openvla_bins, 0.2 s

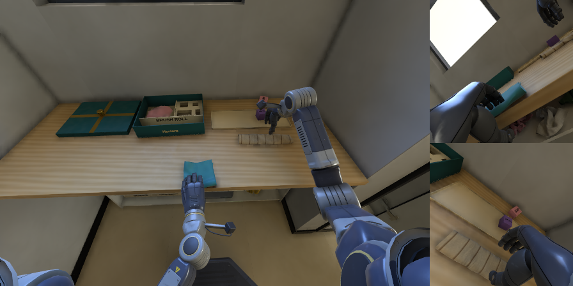R 238 -73 709, 0 67 74, 2 -74 67, 50, tips 15 14 125, 21 79 125, 4 80 125, -13 79 122, -27 82 109. L -62 172 626, -7 4 100, 9 100 -3, 53, tips 15 -12 124, 21 -80 125, 4 -81 126, -12 -80 122, -28 -86 109. Base. Camera 1414, 0 -67 -74

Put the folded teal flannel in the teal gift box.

128 128 128 128 128 128 134 128 128 128 128 128 128 128 128 128 128 128 128 128 128 128 128 128 126 128 128 128 121 128 127 128 128 130 128 128 130 128 128 130 128 128 128 128 128 128 128
